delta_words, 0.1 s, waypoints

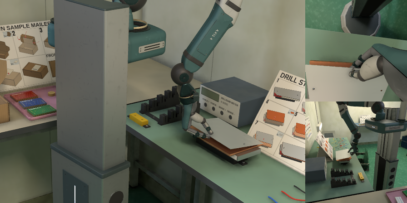R 227 763 1597, 82 57 1, -57 82 6, 0, tips 14 39 125, 21 53 126, 4 55 125. Base. Camera 849, 2 38 93, 100 -5 0

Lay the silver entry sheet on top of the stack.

R left 2 near 2 tipaway 0t502503499i500497499m500499500 B500500500
